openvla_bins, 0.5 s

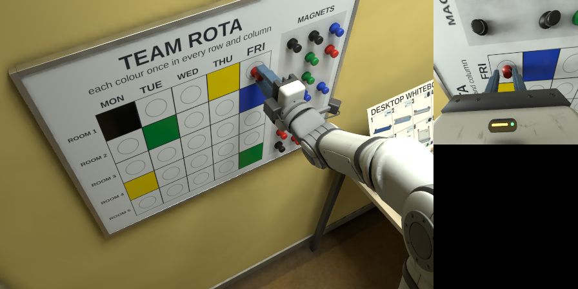R 100 -149 852, -46 -68 58, 4 63 77, 28. Camera 1880, -4 -63 -78

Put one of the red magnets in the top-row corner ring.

126 125 131 128 128 128 98
